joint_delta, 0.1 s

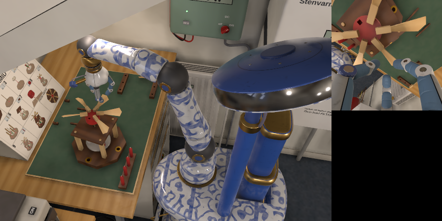R joints -1 13 -21 87 2 82 59, 467 -131 1063, -3 -4 -100, 20 -98 4, 29, tips 0 -23 147, 19 11 147, -19 11 147. Torso joints 447. Base. Camera 52 721 2062, 12 -63 -77, -98 -19 0

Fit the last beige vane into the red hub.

R565501490522502478309501t500500500i500500500m500500500 B500500500
